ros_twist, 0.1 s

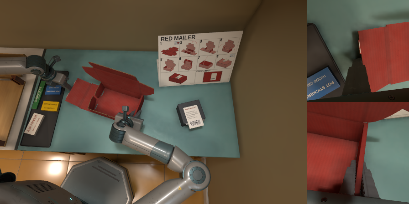R 612 -117 830, 62 6 -78, 15 -99 4, 10. L 565 298 824, 6 -15 -99, 12 -98 16, 0. Base. Camera 395 -320 1759, 31 15 -94, 44 -90 0

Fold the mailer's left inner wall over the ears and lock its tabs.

right_twist: {linear: {x: 0.000, y: 0.000, z: 0.000}, angular: {x: 0.00, y: 0.00, z: 0.00}}
right_gripper: {position: 0.008}
left_twist: {linear: {x: -0.011, y: -0.082, z: 0.080}, angular: {x: -0.16, y: -0.50, z: 0.15}}
left_gripper: {position: 0.000}
cmd_vel: {linear: {x: 0.000, y: 0.000}, angular: {z: 0.00}}
